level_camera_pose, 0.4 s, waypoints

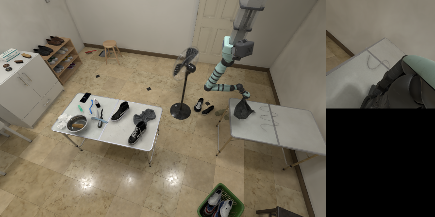R 986 1376 1194, 14 99 -2, 99 -14 -8, 0, tips 14 43 125, 21 57 127, 5 57 124, -12 43 56, -28 40 51. Base. Camera 1563, 1 80 60, 100 -1 0
R746844548514599498599486492000t500500500i500500500m500500500r500500500l500500500 B500500500

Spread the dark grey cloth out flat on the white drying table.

R745840551516599499599484498000t503520492i499486495m500494497r500499501
